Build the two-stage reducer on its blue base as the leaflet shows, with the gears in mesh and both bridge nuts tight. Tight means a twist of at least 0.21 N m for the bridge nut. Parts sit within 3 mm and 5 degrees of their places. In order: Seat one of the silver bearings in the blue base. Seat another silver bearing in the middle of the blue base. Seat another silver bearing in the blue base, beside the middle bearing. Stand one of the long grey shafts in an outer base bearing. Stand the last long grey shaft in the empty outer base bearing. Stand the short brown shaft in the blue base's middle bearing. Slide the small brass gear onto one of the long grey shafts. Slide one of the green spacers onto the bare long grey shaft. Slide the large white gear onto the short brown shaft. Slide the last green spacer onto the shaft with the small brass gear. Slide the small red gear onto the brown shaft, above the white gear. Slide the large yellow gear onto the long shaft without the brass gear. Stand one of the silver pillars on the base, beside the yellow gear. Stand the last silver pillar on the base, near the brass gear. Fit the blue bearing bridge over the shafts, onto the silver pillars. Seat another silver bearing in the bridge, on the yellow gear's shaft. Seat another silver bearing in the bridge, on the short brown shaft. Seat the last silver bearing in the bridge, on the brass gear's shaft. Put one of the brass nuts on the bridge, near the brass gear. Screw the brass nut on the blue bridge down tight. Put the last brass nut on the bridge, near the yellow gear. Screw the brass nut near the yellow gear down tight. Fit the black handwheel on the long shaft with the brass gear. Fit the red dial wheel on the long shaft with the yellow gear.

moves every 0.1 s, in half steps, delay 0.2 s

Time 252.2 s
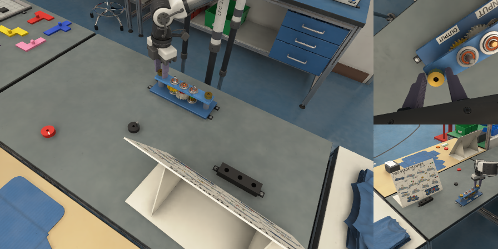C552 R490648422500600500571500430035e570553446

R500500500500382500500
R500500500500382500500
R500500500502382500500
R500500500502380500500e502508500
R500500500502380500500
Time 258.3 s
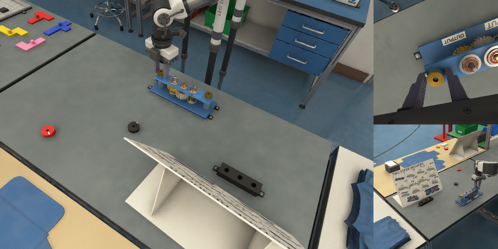C552 R490648422500600500585500447035e570553446

R500500500500382500500e502506502
R500500500500380500500
R500500500502380500500
R500500500502382500500
R500500500502382500500
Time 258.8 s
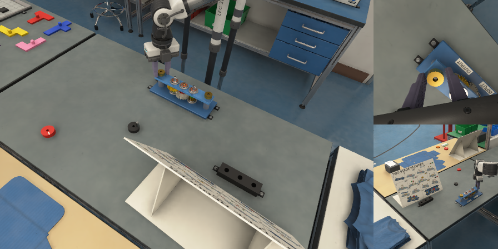C552 R490648422500600500590500543035e570554446

R500500500502382500500
R500500500500382500500e502506502
R500500500500382500500
R500500500502380500500
R500500500502380500500
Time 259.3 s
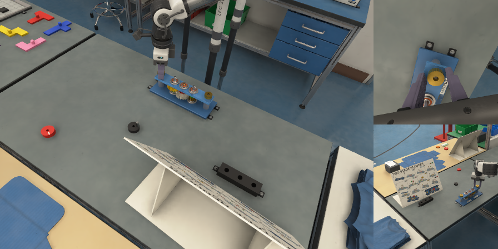C552 R490648422500600500490500599035e570554446

R498500500500382500500e502508500
R498500500500382500500
R500500500502382500500
R502500500502382500500
R500500500502382500500
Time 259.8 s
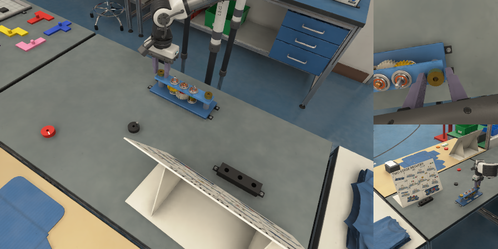C552 R490648422500600500411500545035e571556446

R500500500502382500500
R500500500502380498500
R500500500500380498465e502508500
R500500500500382500500
R500500500502390500500
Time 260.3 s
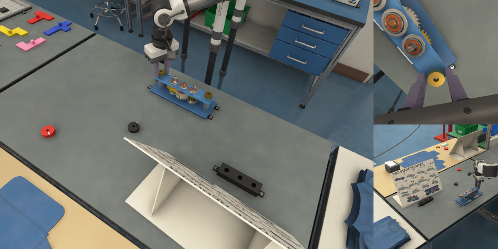C552 R490648422499600501420500439035e571556446

R500500500502430500500
hold
hold
R500500500500500500500
hold
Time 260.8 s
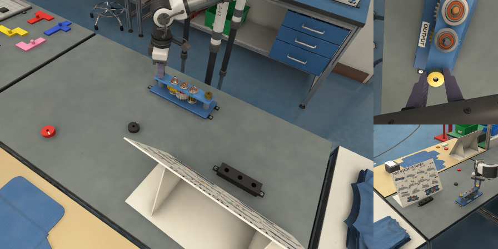C552 R490648422500600500495500400027e571558446

hold
R500500500500550500500
R500500500500600500500
R500500500498618500500
R500500500498618500500
R500500500498618500500
R500500500498618500500
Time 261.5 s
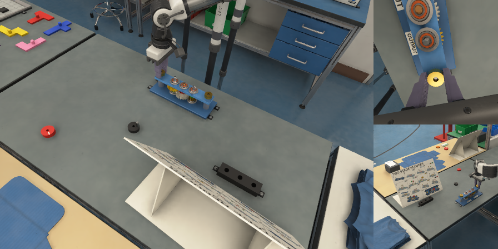C552 R490648422500600500450500414027e571557446

R500500500498618502500
R500500500498618502500
R500500500498620502500
R500500500498620502500
R500500500498618502500
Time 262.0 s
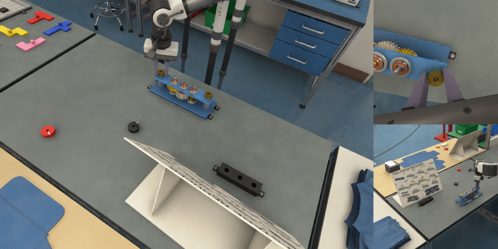C552 R490648422500600500402500517027e570555446

R500500500498618500500
R502500500500618500500
R502500500500618500500
R502500500498620500500
R502500500498620500500
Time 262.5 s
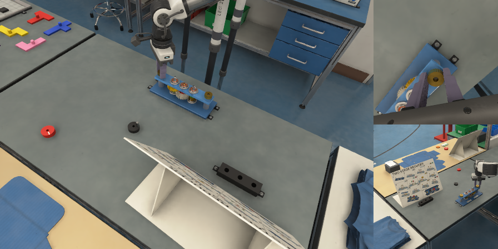C552 R490648422500600500462500592027e570554446

R502500500498618500500
R502500500498618500500e502504502
R502500500498618500500
R502500500498620500500
R502500500498620500500
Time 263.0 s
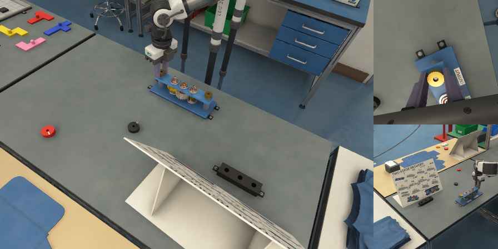C552 R490648422500600501574500567027e570554446

R502500500498618500500
R500500500498618500500
R500500500498614502500
R500500500498588500500
R500500500500500500500
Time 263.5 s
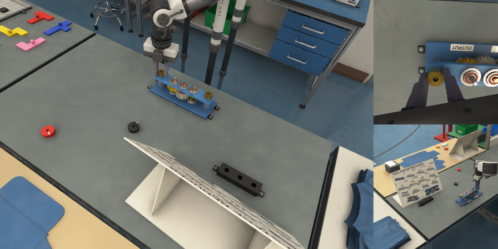C552 R490648422500600500593500463027e569553446

hold
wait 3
R500500500500498500510
R500500500500498500509
hold
hold
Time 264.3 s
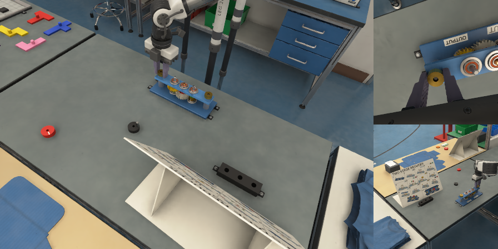C552 R490648422500600500583500445026e569553446

hold
hold
hold
R500500500500476500500
R500500500500440500500
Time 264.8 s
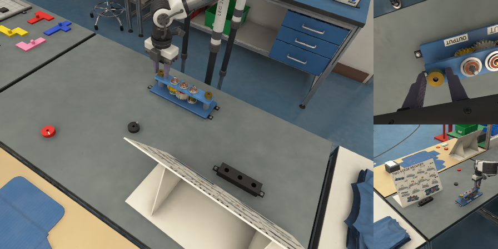C552 R490648422500600500584500445035e569553446

R500500500502418500500
R500500500502414500465
R500500500500436500500
R500500500500470500500
hold
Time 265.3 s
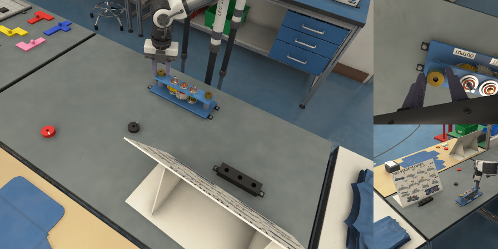C552 R490648422500600501600500502035e569553446

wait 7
R502500502
hold
hold
R502500500500530500500
R502500500500562500500
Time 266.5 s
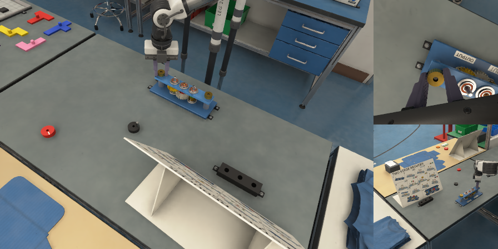C552 R490648422500600500600500509027e569553446

R502500502498572500500
R502500502498568500500
R502500502500560500500
R502500500500550500500
R502500500500530500500
